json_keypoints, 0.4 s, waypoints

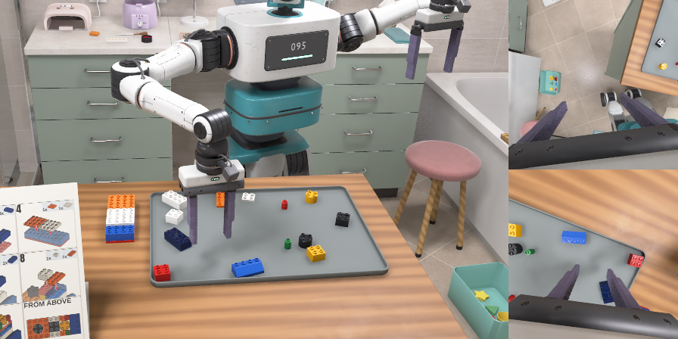R 510 -438 68, 0 0 -100, -15 -99 0, 66. L 364 288 297, 0 0 -100, 0 -100 0, 128. Base. Camera 1511 -936 838, -75 45 -48, 49 87 5
{"right": {"points": [510.7, -437.8, 188.5, 516.7, -395.6, 68.4, 503.7, -480.2, 68.5]}, "left": {"points": [364.0, 288.1, 416.6, 364.1, 214.1, 296.6, 364.0, 362.1, 296.6]}, "base": [0.0, 0.0, 0.000]}

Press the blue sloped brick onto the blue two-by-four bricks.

{"right": {"points": [577.3, -393.9, 182.9, 581.0, -351.1, 63.0, 573.5, -436.3, 62.9]}, "left": {"points": [363.8, 288.5, 417.1, 363.9, 214.4, 297.1, 363.9, 362.4, 297.0]}, "base": [-0.4, 0.0, 0.000]}
